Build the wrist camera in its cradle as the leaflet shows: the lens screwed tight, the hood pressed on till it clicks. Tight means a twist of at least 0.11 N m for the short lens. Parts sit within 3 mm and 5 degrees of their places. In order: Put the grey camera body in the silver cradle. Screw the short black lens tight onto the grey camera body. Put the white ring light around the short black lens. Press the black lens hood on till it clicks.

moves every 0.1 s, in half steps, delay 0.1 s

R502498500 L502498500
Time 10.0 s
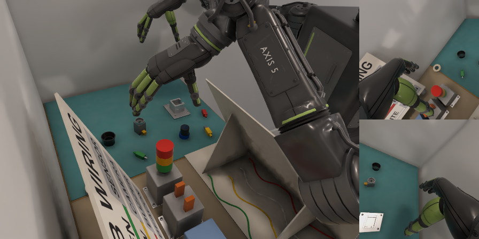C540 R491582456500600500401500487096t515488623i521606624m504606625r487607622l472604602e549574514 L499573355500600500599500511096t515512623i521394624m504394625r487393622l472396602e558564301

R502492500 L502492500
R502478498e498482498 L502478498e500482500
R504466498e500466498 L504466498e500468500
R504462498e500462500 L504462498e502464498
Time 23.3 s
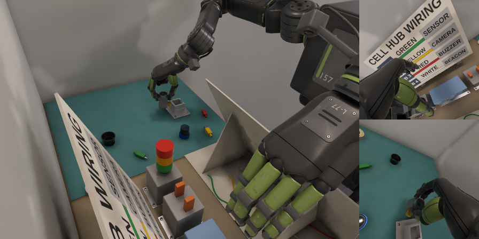C540 R497621432500600501400500495023t515527624i524566625m506566625r490542556l478541551e549558506 L533566301501600500587500549096t515512623i521394624m504394625r487393622l472396602e608557274

R536490532498464498500
R534492532500464500500
R532498530500466500500
R528504528500470500500
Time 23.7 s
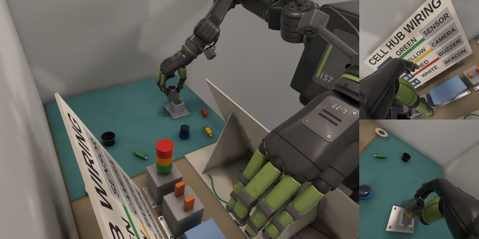C540 R504620439500600500405500468023t515527624i524566625m506566625r490542556l478541551e564551513 L533566301501600500587500549096t515512623i521394624m504394625r487393622l472396602e608557274

R521510521500474500500
R513514511500480500500
R504512504498488500500
hold
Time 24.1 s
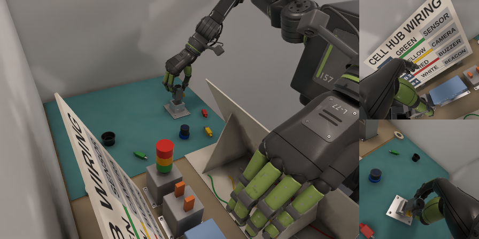C540 R507623442500600500413500452023t515527624i524566625m506566625r490542556l478541551e569548515 L533566301501600500587500549096t515512623i521394624m504394625r487393622l472396602e608557274

R502498498500500500500
hold
hold
R504502498502500502500
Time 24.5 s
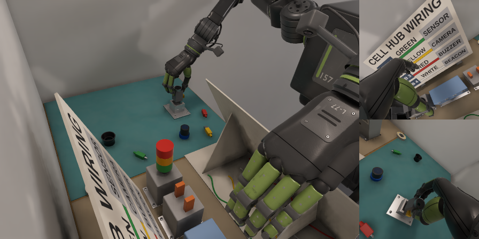C540 R507623442500600500413500452023t515527624i524566625m506566625r490542556l478541551e568548515 L533566301501600500587500549096t515512623i521394624m504394625r487393622l472396602e608557274

R502506496504500502500
R502508496504500502500
R504506498
R504504498502500502500
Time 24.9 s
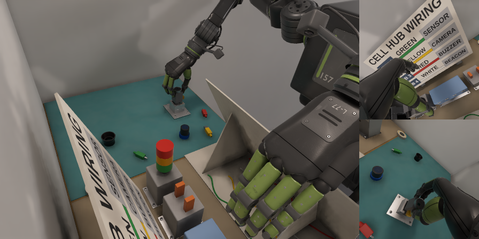C540 R507625442499600502413500451023t515527624i524566625m506566625r490542556l478541551e567549514 L533566301501600500587500549096t515512623i521394624m504394625r487393622l472396602e608557274

R504502500
R502502500
R502502500
R502504500
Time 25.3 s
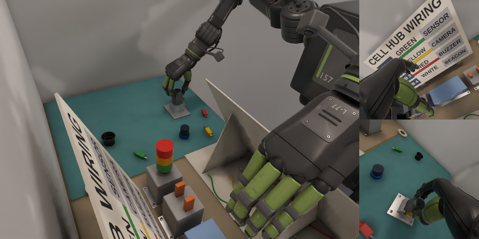C540 R507626442498600503413500451023t515527624i524566625m506566625r490542556l478541551e566549514 L533566301501600500587500549096t515512623i521394624m504394625r487393622l472396602e608557274

R504504500
R504506500
R502510500
R502510500
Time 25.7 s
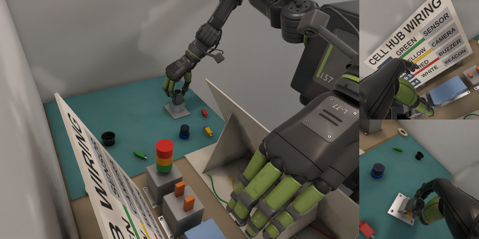C540 R507628442498600503413500452023t515527624i524565625m506565625r490542556l478541551e565550514 L533566301501600500587500549096t515512623i521394624m504394625r487393622l472396602e608557274

R502508498
R502506498
R502504500
R502504500
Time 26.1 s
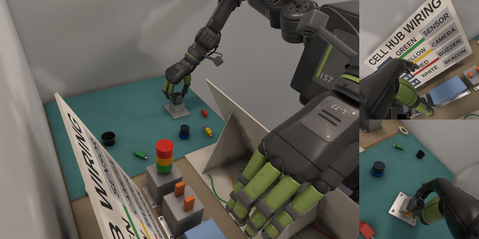C540 R507630442498600503413500451023t515527624i524565625m506566625r490542556l478541551e564550513 L533566301501600500587500549096t515512623i521394624m504394625r487393622l472396602e608557274

hold
R502500500
R502500500
hold
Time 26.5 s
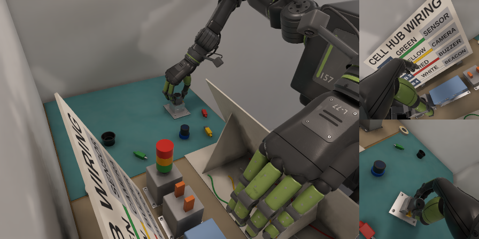C540 R507630442498600503413500451024t515526624i524566625m506566625r490542556l478541551e564550513 L533566301501600500587500549096t515512623i521394624m504394625r487393622l472396602e608557274

hold
Rt501511497i499495499m500494498
Rt500501500i500500501m500499500
Rt500498500i500502500m500502500
Rt500496500i500504500m500504500
Rt500491500i500510500m500511500r500499502l500499501
Rr500497503l501498505
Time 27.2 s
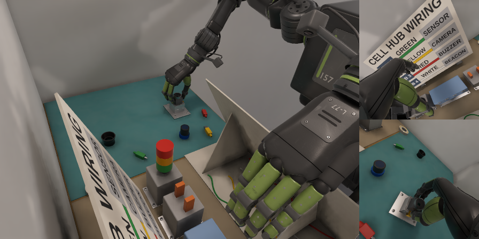C540 R507631442498600503413500451035t515521625i524571625m506571626r490542557l478541551e564550513 L533566301501600500587500549096t515512623i521394624m504394625r487393622l472396602e608557274

Rt500495500i500505500m500506500r500499506
Rt500499500m500501500r500500504
Rr500499503l500500502
Rt500501500r500500502l500500502
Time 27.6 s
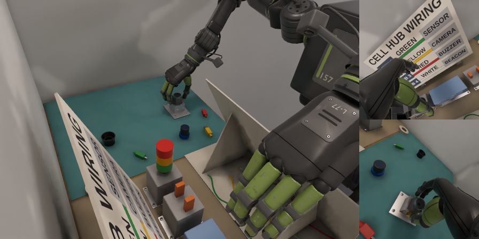C540 R507631442498600503413500452044t515517625i524576625m506577626r490540563l479539557e564550513 L533566301501600500587500549096t515512623i521394624m504394625r487393622l472396602e608557274

Rr500500502
Rr500500502l500500502
Rr500500502
Rl500500502
R504484498r500501501
R504466498
R505448488
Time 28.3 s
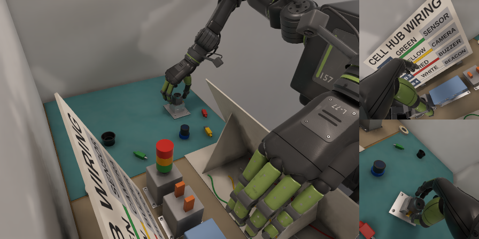C540 R507629442498600503412500452044t515517625i524576625m506577626r491540566l478539560e565549514 L533566301501600500587500549096t515512623i521394624m504394625r487393622l472396602e608557274

R508438467500498500500
R514448441498492500500
R519470417498480498500
R520492403498472498500
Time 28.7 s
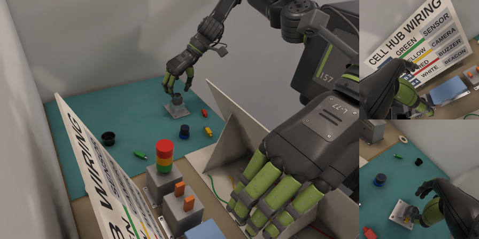C540 R509618433498600502415499448044t515517625i524576625m506577626r491541566l478539560e560552512 L534566301501600500587500549096t515512623i521394624m504394625r487393622l472396602e608557274

R522506400498470498500
R520518409498476498500
R519526421498484498500
R517532443498492500500
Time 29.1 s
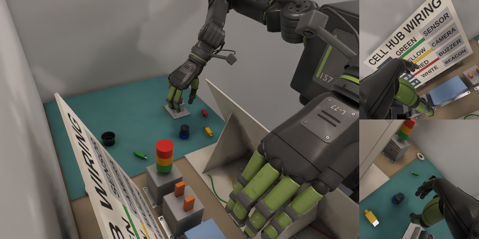C540 R513621412500600500426500432044t515517625i524576625m506577626r491541566l478539560e544561503 L533566301501600500587500549096t515512623i521394624m504394625r487393622l472396602e608557274

R510536469
R505528490500500500500e485508487
R504512498
hold
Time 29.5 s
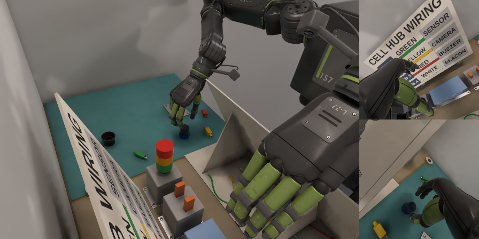C540 R514627407500600500428500431044t515517625i524576625m506577626r491541566l478539560e540564499 L533566301501600500587500549096t515512623i521394624m504394625r487393622l472396602e608557274

hold
hold
R500510500
R500522500500498500500
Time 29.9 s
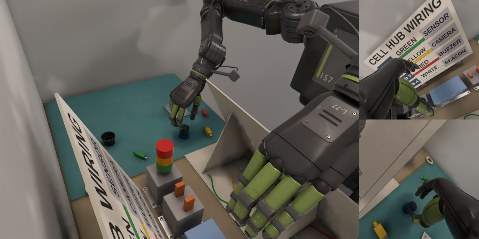C540 R514628406500600500428500431044t515517625i524576625m506577626r491541566l478539560e540564499 L534566301501600500587500549096t515512623i521394624m504394625r487393622l472396602e608557274

R500530500
R500530500
R502524500
R502516500
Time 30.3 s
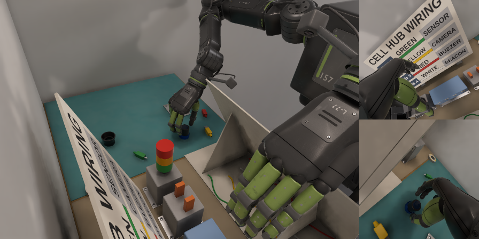C540 R513635406500600500428500430044t515517625i524576625m506577626r491541566l478539560e539567498 L533566301501600500587500549096t515512623i521394624m504394625r487393622l472396602e608557274

R504508500
hold
hold
R502498498
Rt500506500i500495500m500494500
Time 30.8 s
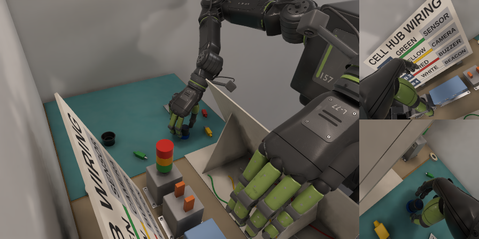C540 R514636406500600500428500430044t515517625i524576625m506577626r491541566l478539560e539567498 L533566301501600500587500549096t515512623i521394624m504394625r487393622l472396602e608557274

hold
Rt500505500i500495500m500494500
Rt500505500i500495500m500494500
Rt500505500i500495500m500494500
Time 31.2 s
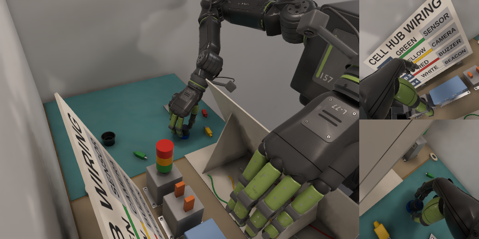C540 R514636406500600500428500430032t515523625i524570625m506570626r491541566l478539560e539567498 L533566301501600500587500549096t515512623i521394624m504394625r487393622l472396602e608557274

Rt500505500i500494500m500494500
Rt500505500i500494500m500494500
Rt500500499i500494500m500499500
Rt500507498i499498499m500497498
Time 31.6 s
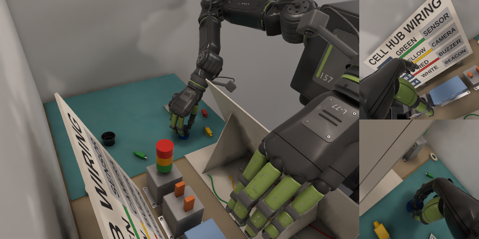C540 R513636406500600500428500430023t515526625i524564626m506564626r491541566l478539560e539567498 L533566301501600500587500549096t515512623i521394624m504394625r487393622l472396602e608557274

Rt501516496i499495498m500493497r499500498l501500498
Rt502524493i498492497m499490496r499500497
Rt502523493i498490497m499489496l501500497
R502496500i498489496m499488495r500500497
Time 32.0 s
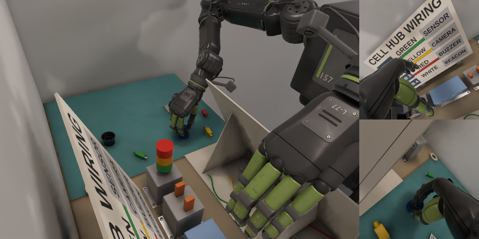C540 R514636406500600500428500430021t515528624i524564625m506564626r490540563l479539558e539567498 L533566301501600500587500549096t515512623i521394624m504394625r487393622l472396602e608557274

R502490500r500500497l501500497
R502484500
R502480500r500501497l500500498
R504476500i499490497l500500498
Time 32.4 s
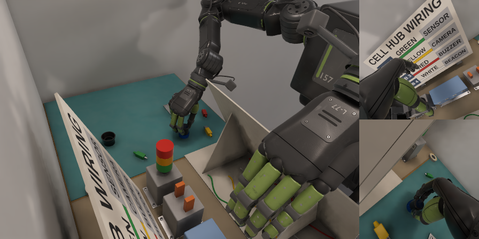C540 R513634406500600500428500430021t515528624i524564625m506564625r490540560l479539555e539566498 L533566301501600500587500549096t515512623i521394624m504394625r487393622l472396602e608557274

R504478500
R502482500m500489496r500501498l500501498
hold
hold
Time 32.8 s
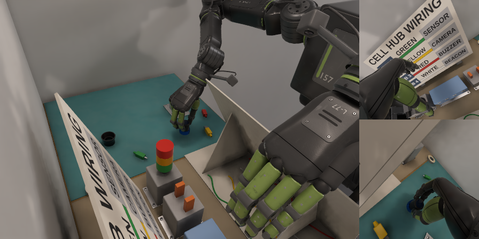C540 R514631406500600500428500430021t515528624i524564625m506564626r490542558l478540552e540565499 L533566301501600500587500549096t515512623i521394624m504394625r487393622l472396602e608557274

Rr500501498l500501499
hold
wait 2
R499480512
R496462530500502500500
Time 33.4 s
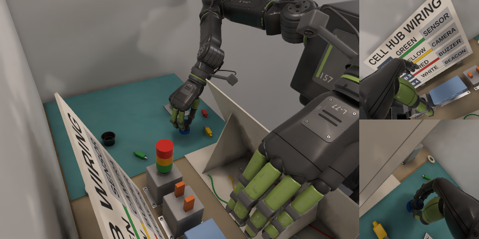C540 R514630407500600500428500430021t515528624i524564625m506564626r490543556l478541551e541564499 L533566301501600500587500549096t515512623i521394624m504394625r487393622l472396602e608557274

R493452555500506502500
R491450575500512502500
R488450591500516500500
R484452595500518500500
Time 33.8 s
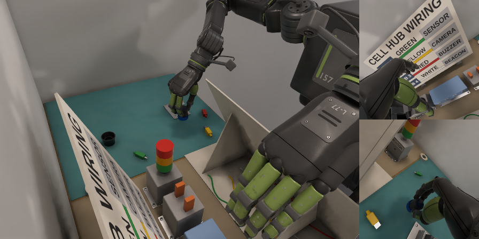C540 R511621420500600500424500435021t515528624i524564625m506564626r490543556l478541551e555555509 L533566301501600500587500549096t515512623i521394624m504394625r487393622l472396602e608557274

R484458591500518500500
R487470581500514500500e572472524
R492492561500508500500e551484515
R496510536
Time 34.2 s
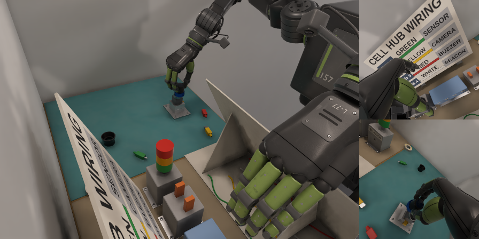C540 R508614439500600500417500444021t515528624i524564625m506564626r490543556l478541551e570548515 L534566301501600500587500549096t515512623i521394624m504394625r487393622l472396602e608557274

R499510516
R500504504
hold
hold
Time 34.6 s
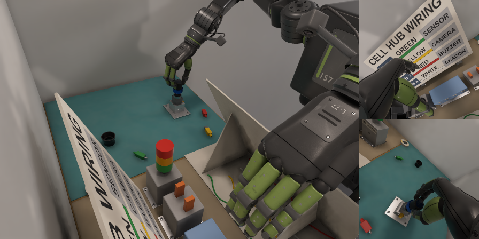C540 R507616442500600500417500444021t515528624i524564625m506564626r490543556l478541551e572547515 L533566301501600500587500549096t515512623i521394624m504394625r487393622l472396602e608557274

R504496500
R504496500
R504498500
R502504500
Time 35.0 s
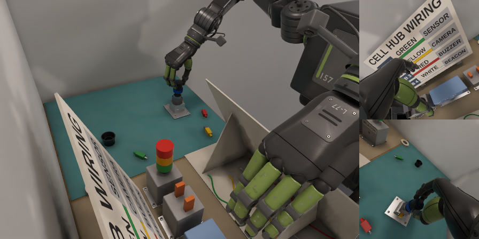C540 R508616442500600500417500444021t515528624i524564625m506564626r490543556l478541551e572547515 L533566301501600500587500549096t515512623i521394624m504394625r487393622l472396602e608557274

R502506498
R502504498
R504502500
R504504500
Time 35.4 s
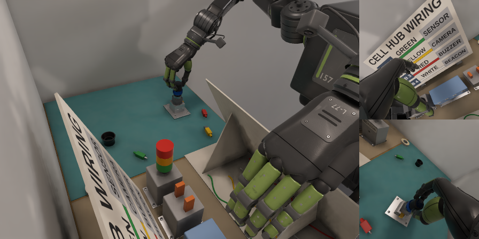C540 R507617442500600500417500444021t515528624i524564625m506564626r490543556l478541551e571547515 L533566301501600500587500549096t515512623i521394624m504394625r487393622l472396602e608557274

hold
R502502500
R502502500
R502502500
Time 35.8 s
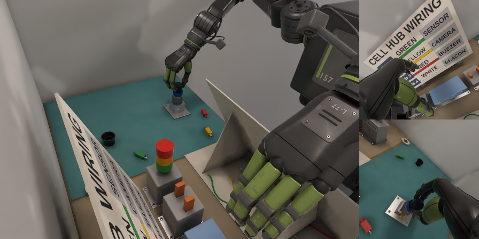C540 R507619442500600500417500444021t515528624i524564625m506564626r490543556l478541551e571548515 L533566301501600500587500549096t515512623i521394624m504394625r487393622l472396602e608557274

hold
R502500500
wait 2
R504500500500516500500
R504502500500534498500
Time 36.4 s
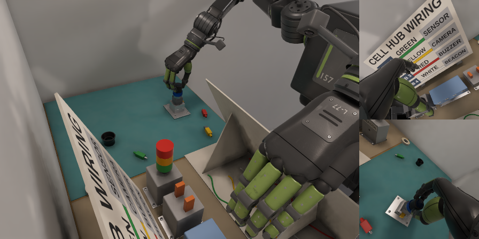C540 R507619442500600500416500445021t515528624i524564625m506564626r490543556l478541551e570548515 L534566301501600500587500549096t515512623i521394624m504394625r487393622l472396602e608557274

R504502498500560498500e474526494
R504502500502582500500
R504502500502594500500
R502502498500600500500
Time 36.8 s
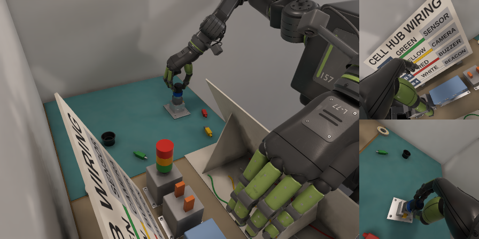C540 R507619442500600500400500491021t515528624i524564625m506564626r490543556l478541551e561553512 L534566301501600500587500549096t515512623i521394624m504394625r487393622l472396602e608557274

R502502498500604500500
R504502498502606500500
R504502500502604498500e405532426
R504502498502602498500
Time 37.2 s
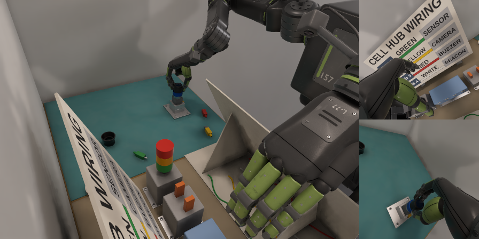C540 R507619442499600499422500562020t514528624i524564625m506564626r490543556l478541551e540561500 L533566301501600500587500549096t515512623i521394624m504394625r487393622l472396602e608557274

R504502498502588498500e438494438
R504502498502572498500t504522493i498489497m500489495l500501500
R504500500500562500500
R504502500500566500500
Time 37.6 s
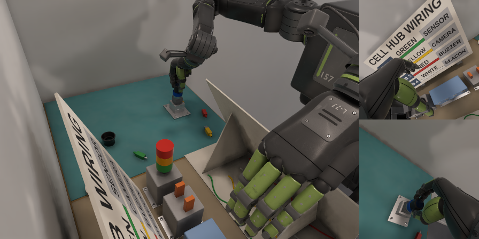C540 R508619442500600500476500597021t515528624i524564625m506564625r490543556l478542551e531559490 L533566301501600500587500549096t515512623i521394624m504394625r487393622l472396602e608556274

R502502498500584500500
R502502498500598498500
R502500498500602498500
R502500498498602500500
